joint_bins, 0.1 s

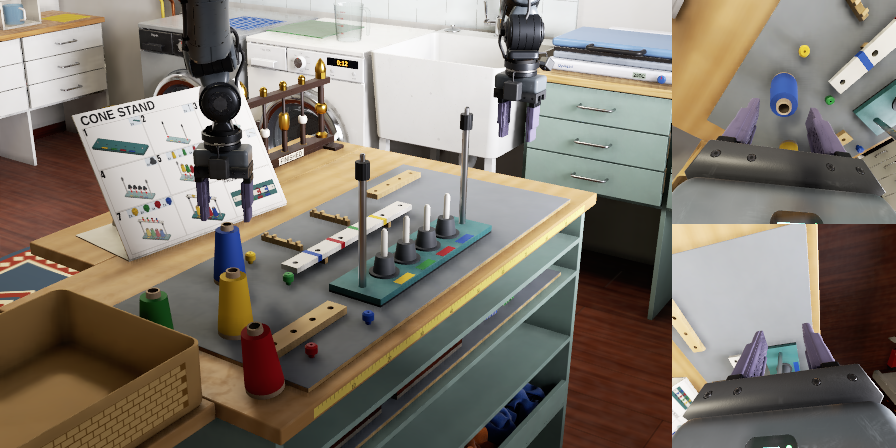R joints 62 77 -123 128 -39 -38 35, 182 -338 187, 0 0 -100, -100 0 0, 51. L joints 73 36 -119 82 -50 -9 -103, 455 260 140, 0 0 -100, -87 -50 0, 66. Torso joints 711. Base. Camera -615 1397 742, 55 -75 -37, -81 -59 -1

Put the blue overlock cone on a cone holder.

128 128 128 128 128 128 128 137 124 125 127 121 132 129 125 180 128 128 128 128
